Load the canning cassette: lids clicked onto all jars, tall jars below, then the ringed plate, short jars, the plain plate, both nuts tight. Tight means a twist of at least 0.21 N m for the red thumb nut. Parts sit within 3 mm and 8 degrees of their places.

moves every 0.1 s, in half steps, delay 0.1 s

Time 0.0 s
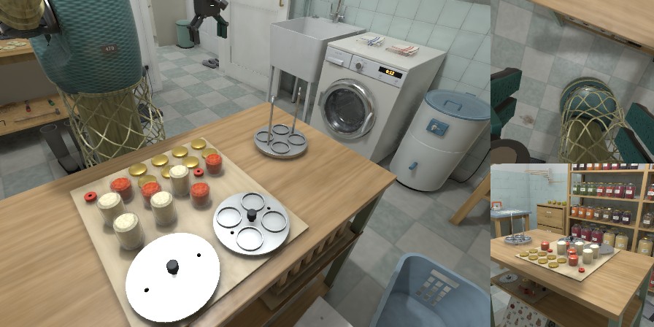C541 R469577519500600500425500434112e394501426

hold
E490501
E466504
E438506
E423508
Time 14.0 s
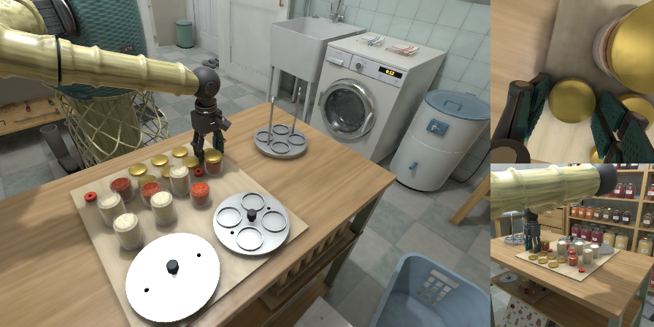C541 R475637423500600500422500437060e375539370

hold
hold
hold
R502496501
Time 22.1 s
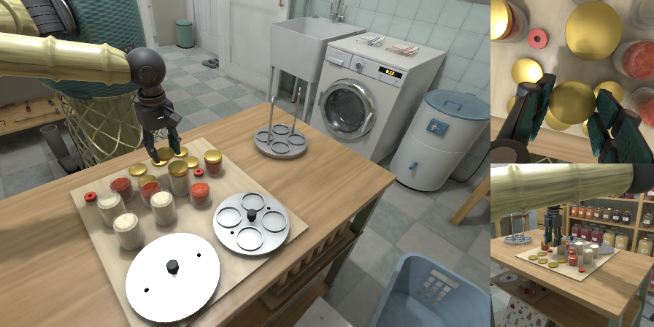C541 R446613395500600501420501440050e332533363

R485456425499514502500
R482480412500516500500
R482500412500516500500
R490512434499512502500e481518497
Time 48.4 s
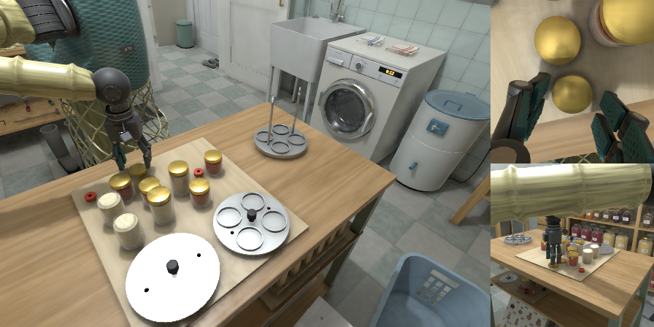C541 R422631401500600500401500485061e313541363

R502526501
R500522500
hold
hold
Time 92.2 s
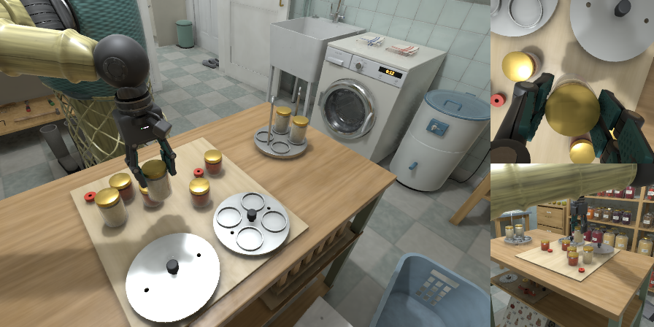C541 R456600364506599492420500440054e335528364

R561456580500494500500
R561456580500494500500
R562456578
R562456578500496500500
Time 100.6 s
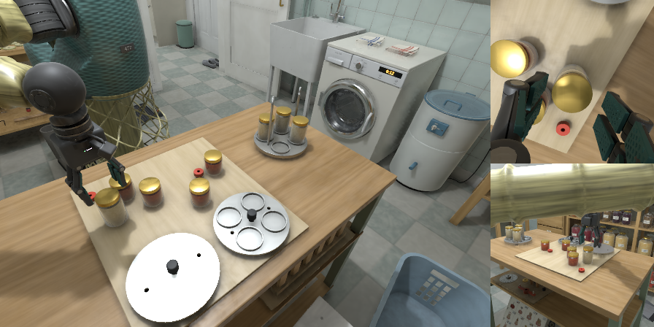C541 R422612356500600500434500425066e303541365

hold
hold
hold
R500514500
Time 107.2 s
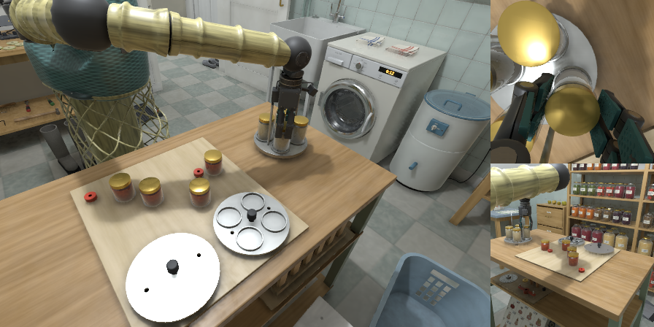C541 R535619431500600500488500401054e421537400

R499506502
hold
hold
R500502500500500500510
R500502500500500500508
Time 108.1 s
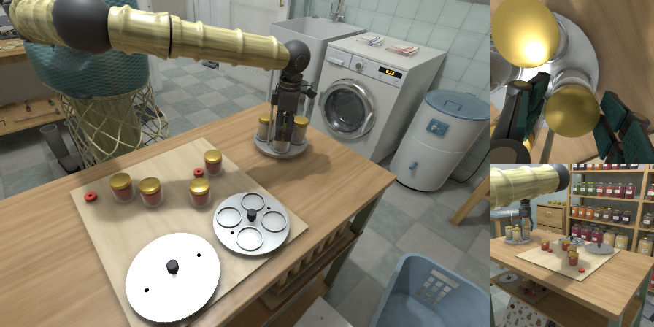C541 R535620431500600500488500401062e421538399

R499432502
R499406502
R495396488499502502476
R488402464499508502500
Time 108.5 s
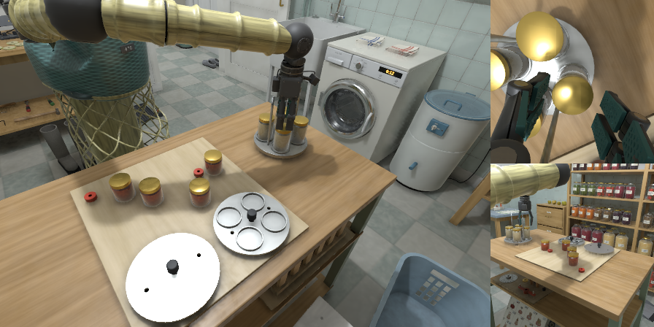C541 R534604431500600500488500401062e419529400

R479434438500516500500
R471478413500522500500
R467516402500526500500
R467534399500526500500
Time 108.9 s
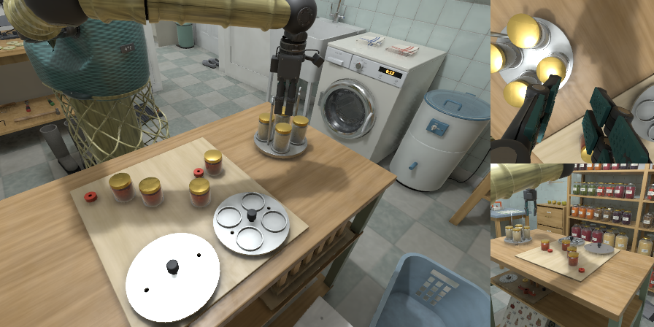C541 R529593415500600500475500403038e410526393

R466540401500526500500
R466540401500526500500
R467538402500526500500
R467540402500526500500
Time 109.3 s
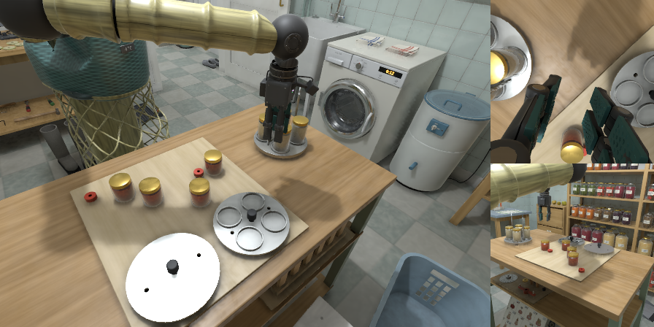C541 R522602394500600500457500410038e402530385

R467542402500526500500
R467540402500526500500
R466538404499524502500
R466538404499524502500
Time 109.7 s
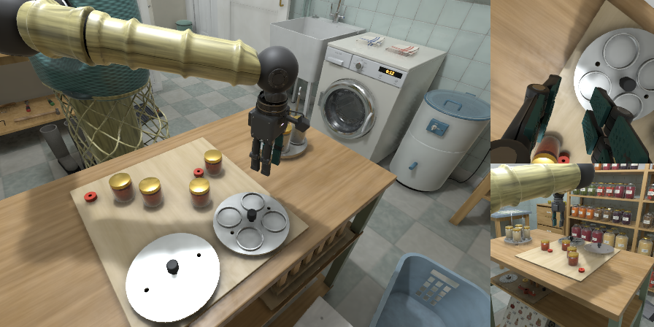C541 R515611372500600501440501420038e395536380

R471534416498522499500
R479526435498518499500
R488514461498510499500
R496506486
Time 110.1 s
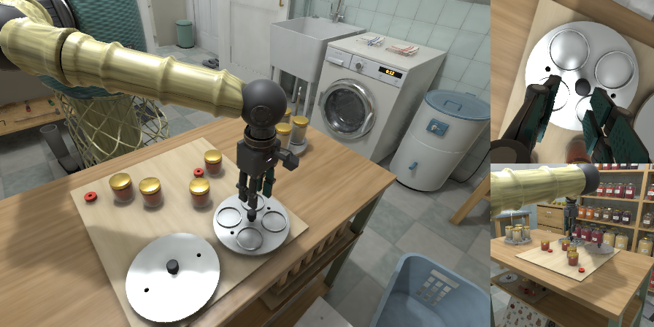C541 R509618355500600501429500430038e392540378

R500500500499502502500
hold
hold
R497514500
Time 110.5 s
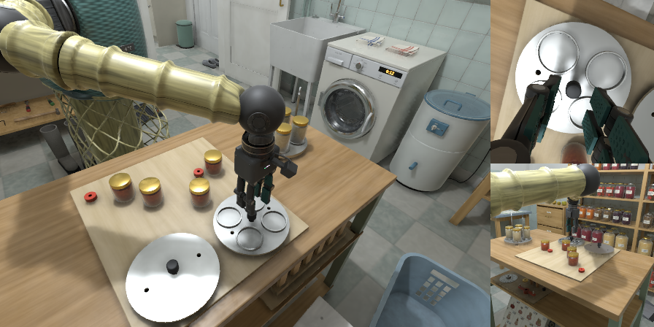C541 R508618354500600500428500431038e392540378

R494530500
R497540500
R500538500
R502534501
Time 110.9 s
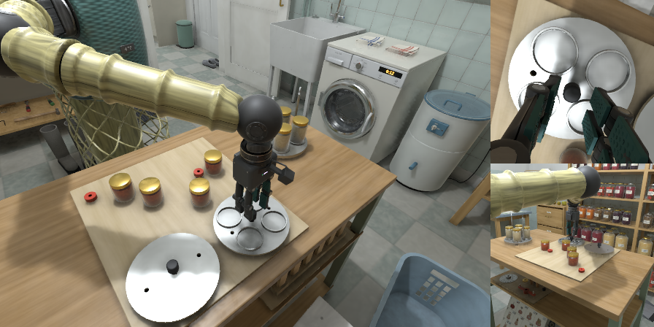C541 R508625354499600500428500431038e393544377

R500530503
R499518502
hold
hold
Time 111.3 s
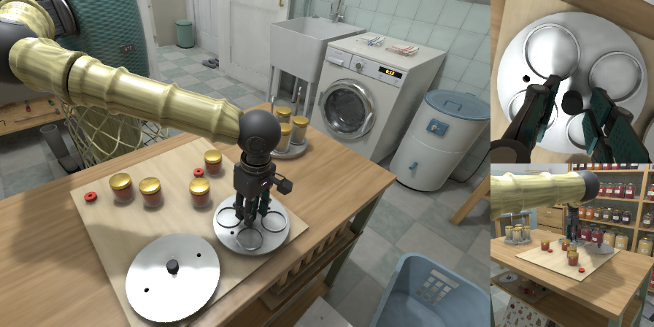C541 R508630354499600500428500431038e393546377

hold
R502498501500500500476
hold
hold
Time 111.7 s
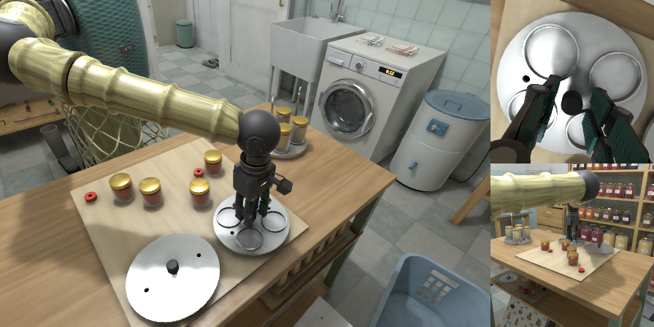C541 R508630354499600500428500431026e393546377

R499500502
R499496502
R499474502500500500493
R500446503
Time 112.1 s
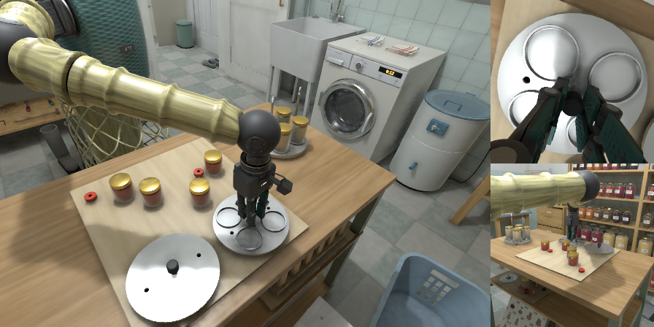C541 R508629354499600500428500431021e393545377

R500412503
R499390504
R502380507498498499504
R504386514
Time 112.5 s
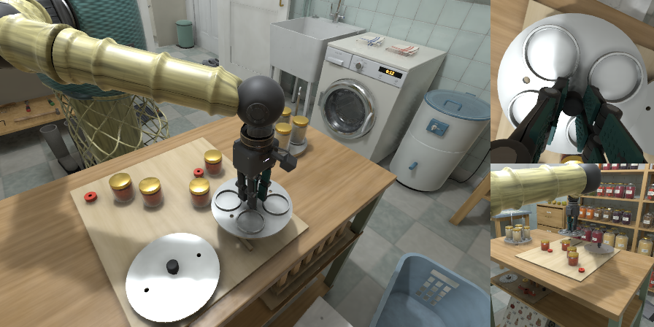C541 R508608355500600500428500431021e391535378

R512396536500500500500
R518410559
R526432584
R528454597500502500500
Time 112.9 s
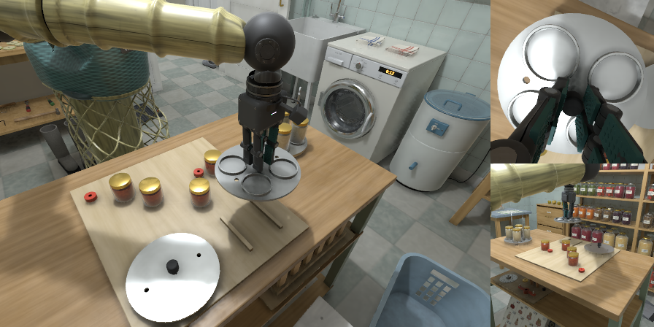C541 R512589366500600500428500431021e392525381

R532470602
R532478605
R532478605
R531478607
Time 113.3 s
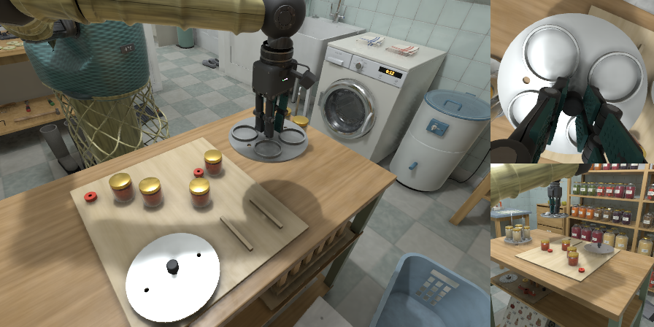C541 R519584389500600500427500431021e398521386

R532478605500502500500e539476535
R532480605e540476539
R532478605e542478540
R532478605
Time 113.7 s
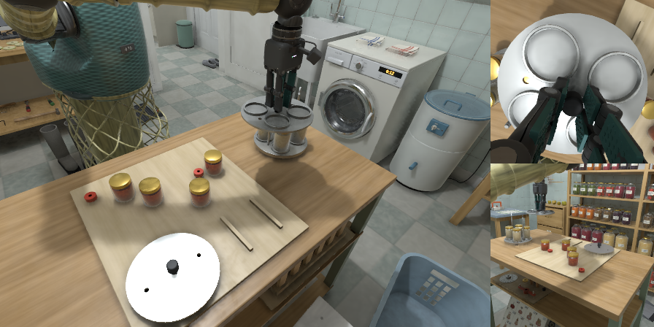C541 R526581412500600500427500432021e407516394

R532478605
R531482607
R531490607500502500500
R530502598
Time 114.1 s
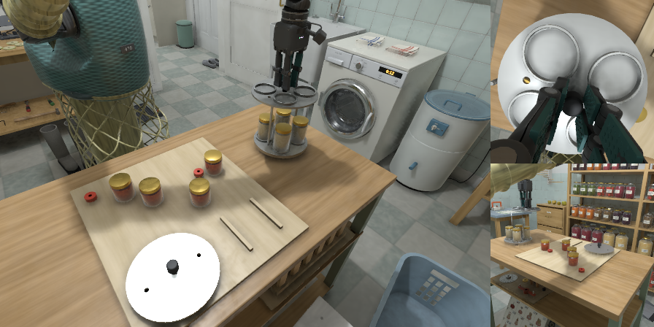C541 R533577435500600499426500433021e417513404

R522518570
R512528539
R503520513
hold
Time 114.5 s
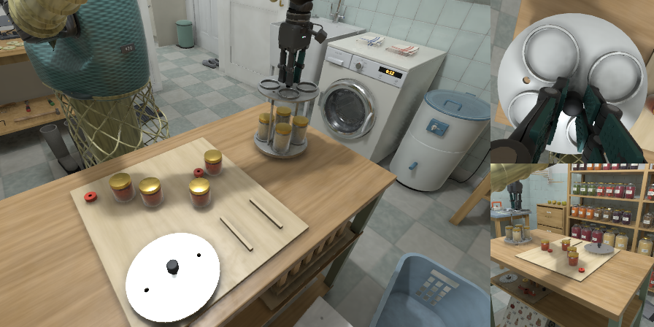C541 R536583445500600499426500433021e422515409

R499494502
hold
hold
R500502500500502500500
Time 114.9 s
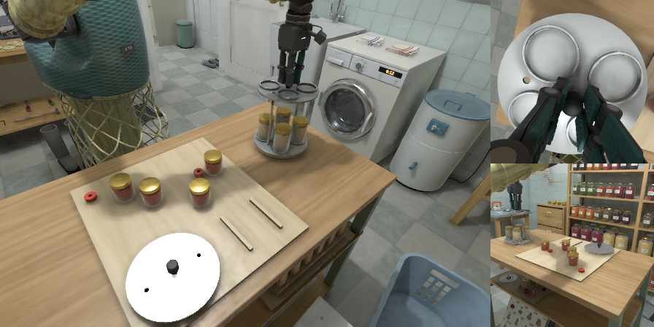C541 R536582445500600500426500433021e422515409

R500506500500504500500
R500508500500504500500
R499508502
R499508502
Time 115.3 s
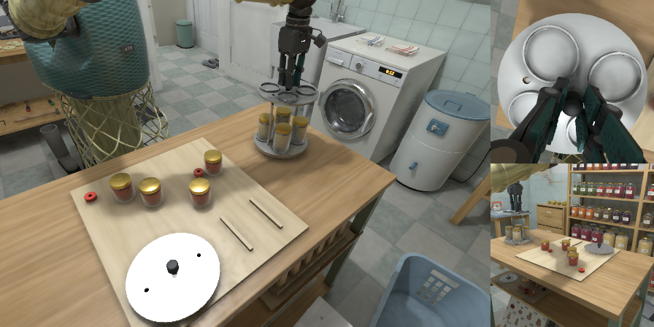C541 R536585445500600500424500435021e422516409

R499506502
hold
R500498500
hold
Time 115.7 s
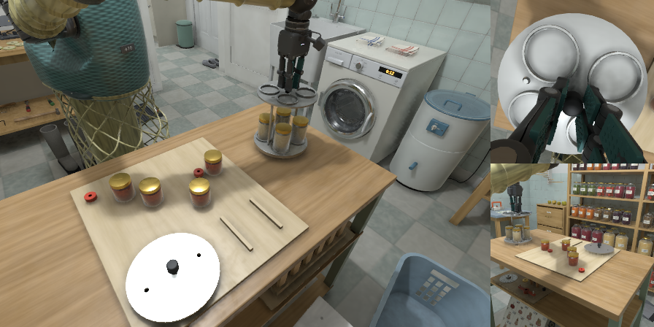C541 R536586445500600500424500434021e422516409

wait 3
R499496502
hold
R497496500
hold
R499496502
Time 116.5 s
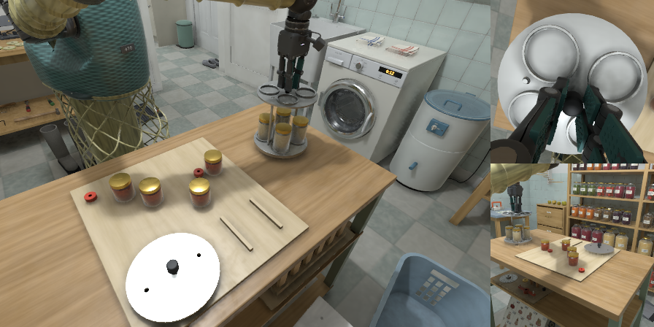C541 R536586445500600500424500434021e422516408

hold
R499504502
R499520502
R499542502
R500564500
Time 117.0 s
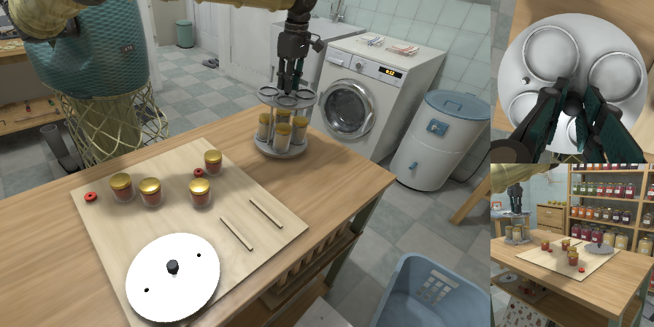C541 R536590445500600499425500434021e423519408

R500572500
R500566500
R499548502
R499530502
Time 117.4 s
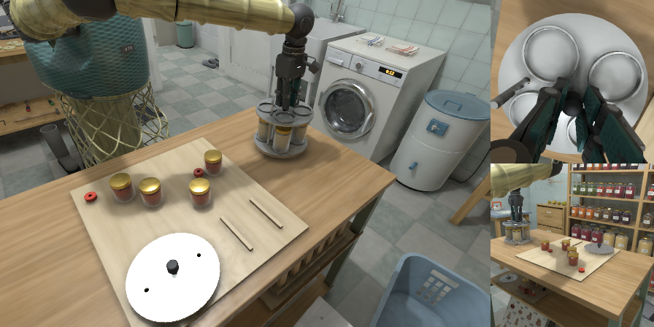C541 R536605445500600500424500435021e424526407

R499514502
R499504502
hold
R499500502502500501500
hold
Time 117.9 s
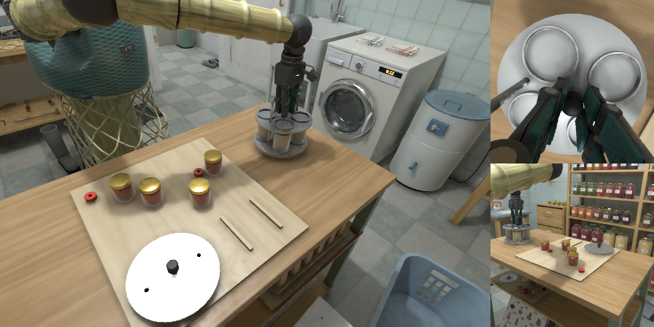C541 R536608445500600500424500435021e425527406

hold
R500496500500500500500
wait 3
R500500500500500500515
hold
hold
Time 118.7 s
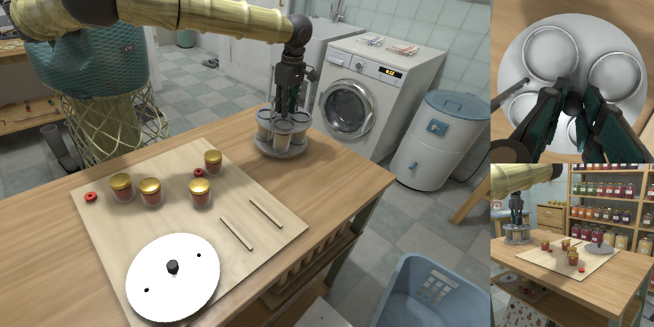C541 R536608445500600500424500435031e425527406

hold
R499494502
R499474502
R499448502
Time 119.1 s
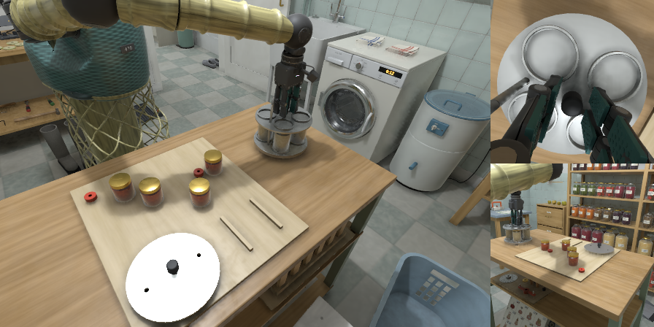C541 R536607445500600500424500435036e424526406

R499422502
R494406498
R483400489
R467414475500502500530
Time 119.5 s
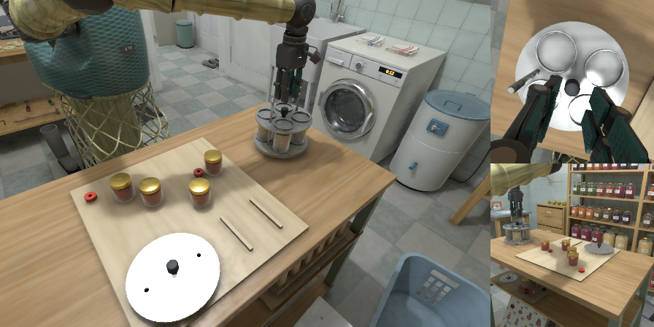C541 R535589445500600500424500434036e421517407

R442448457500504500500
R426482445500506500500
R420510440502506501500
R417524441502506501500
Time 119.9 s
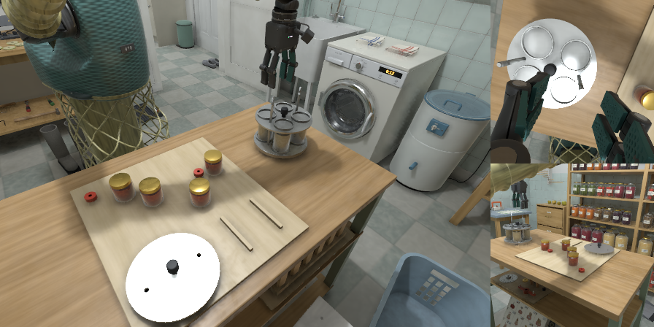C541 R522580435501600500422501437066e406512395

R418532442
R418530442500504503500
R418530442500506503500
R420532440499506502500
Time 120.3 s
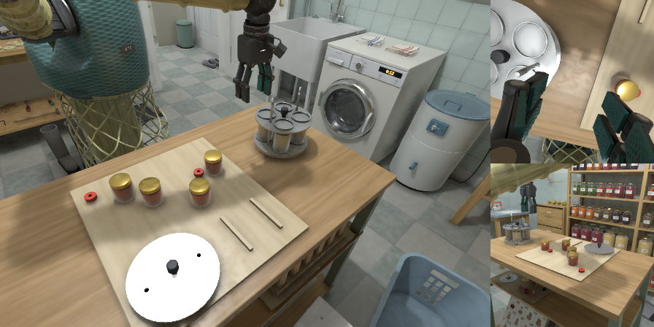C541 R504586422500600500420500440066e388514383

R421536442500506500500
R423542446
R432558451500504503500
R447574461500504503500
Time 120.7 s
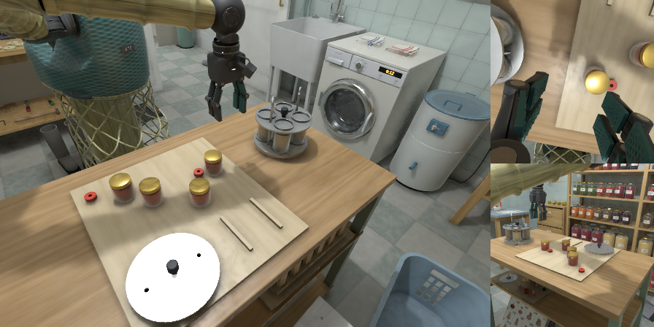C541 R487595410501600500418501443066e372518374

R464590475
R480590486
R491572495
R497548500
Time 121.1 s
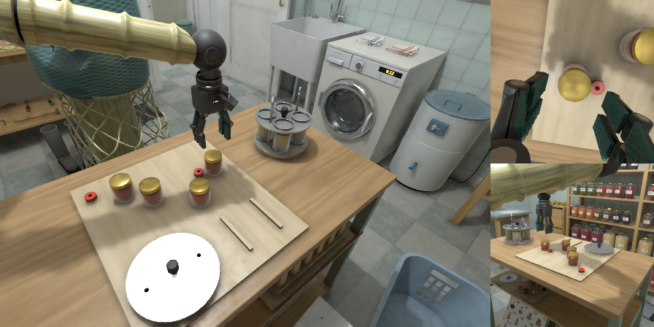C541 R480614404500600500417500444066e369526371

R502520501
hold
hold
R499500502
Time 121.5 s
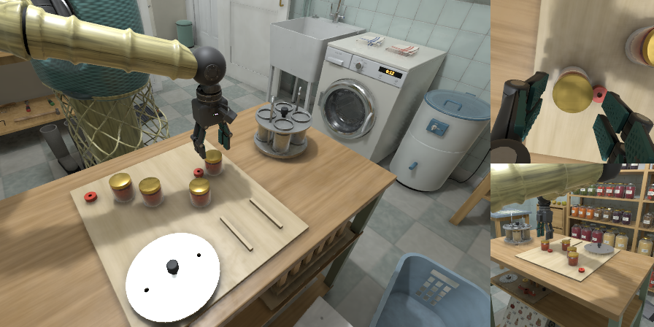C541 R480618404500600500417500444066e369527371

R499504502
R500516500
R500528500500502500500
R500536500
